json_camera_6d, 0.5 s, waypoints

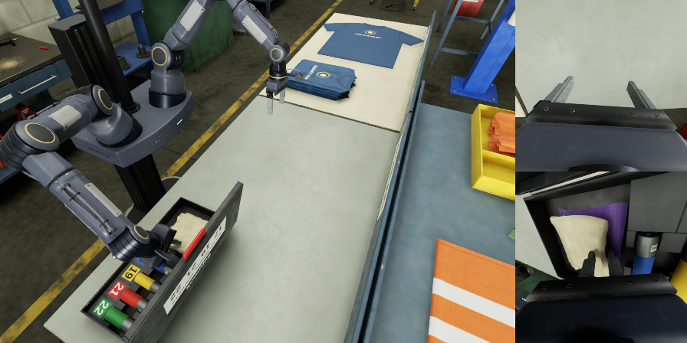R -259 236 896, 22 29 93, -39 90 -19, 22. L 78 -278 1215, -1 77 64, -49 55 -68, 101. Base. Camera 855, -1 -69 -73
{"right": {"position": [-0.259, 0.236, 0.896], "rotation": [0.895, 0.318, -0.311, -0.387, 0.903, -0.189], "gripper": 0.022}, "left": {"position": [0.078, -0.278, 1.215], "rotation": [0.873, 0.319, -0.370, -0.488, 0.550, -0.678], "gripper": 0.101}, "base": [0.000, 0.000, 0.000]}

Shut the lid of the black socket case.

{"right": {"position": [-0.270, 0.203, 0.832], "rotation": [0.893, 0.325, -0.312, -0.420, 0.851, -0.315], "gripper": 0.048}, "left": {"position": [0.079, -0.279, 1.215], "rotation": [0.873, 0.317, -0.371, -0.487, 0.550, -0.678], "gripper": 0.101}, "base": [0.000, 0.000, 0.000]}
